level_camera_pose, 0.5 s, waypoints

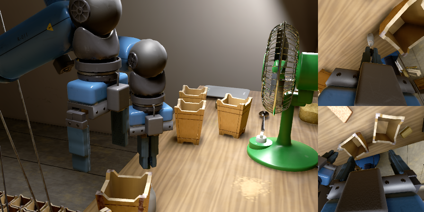R -91 256 522, 0 100 0, -47 0 -88, 94. L -21 358 679, 0 100 0, -93 0 -38, 9. Camera 1356, 0 32 95, 100 -1 0
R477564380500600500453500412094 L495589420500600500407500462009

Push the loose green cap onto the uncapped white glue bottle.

L495596420500600500408500462000
